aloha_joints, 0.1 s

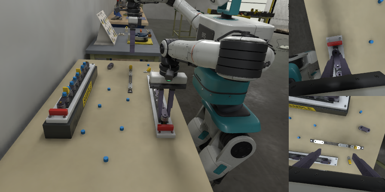R joints 133 48 -121 100 -63 88 -137, 449 -268 187, 0 0 -100, 0 -100 0, 128. L joints 111 55 -111 134 -84 79 -13, 321 202 51, 0 0 -100, 100 0 0, 22. Torso joints 340. Base. Camera 454 874 479, -7 -88 -46, -100 5 5
[1.932, 0.955, -1.942, 2.343, -1.470, 1.379, -0.231, 0.17, 2.315, 0.842, -2.120, 1.738, -1.101, 1.541, -2.387, 1.00, 0.340, 0.000, 0.000, 0.000]

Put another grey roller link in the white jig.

[1.921, 0.954, -1.948, 2.343, -1.486, 1.372, -0.228, 0.08, 2.315, 0.842, -2.120, 1.738, -1.101, 1.541, -2.387, 1.00, 0.340, 0.000, 0.000, 0.000]
